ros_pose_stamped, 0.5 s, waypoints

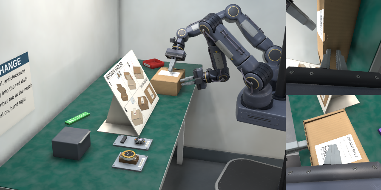R 566 101 105, 2 66 -75, 100 -4 0, 0. L 470 138 57, 92 22 -31, -30 -7 -95, 13. Base. Camera -223 1899 766, 44 -81 -39, -88 -48 0
right_pose: {position: {x: 0.5657, y: 0.1011, z: 0.1048}, orientation: {x: -0.676, y: -0.648, z: -0.251, w: 0.244}}
right_gripper: {position: 0.0000}
left_pose: {position: {x: 0.4699, y: 0.1384, z: 0.0570}, orientation: {x: -0.635, y: 0.502, z: -0.362, w: 0.462}}
left_gripper: {position: 0.0130}
base: {forward: 0.0000, left: 0.0000, turn_left: 0.000}

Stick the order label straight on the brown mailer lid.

right_pose: {position: {x: 0.6224, y: 0.0861, z: 0.0931}, orientation: {x: -0.676, y: -0.648, z: -0.252, w: 0.244}}
left_pose: {position: {x: 0.4703, y: 0.1384, z: 0.0567}, orientation: {x: -0.636, y: 0.502, z: -0.362, w: 0.462}}
base: {forward: 0.0002, left: 0.0000, turn_left: 0.000}
